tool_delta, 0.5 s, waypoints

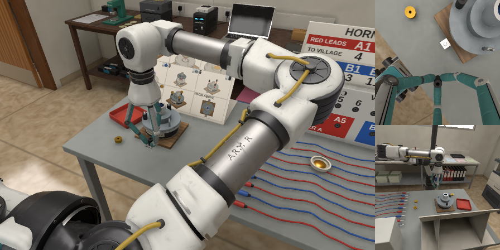R -109 479 542, 0 100 0, 100 0 1, 11, tips 0 -11 199, 10 6 199, -11 6 199. Base. Camera 1385, 0 61 79, 100 0 0

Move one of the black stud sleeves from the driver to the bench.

R492496573501500502489t500508497i489494496m512493496 B500500500
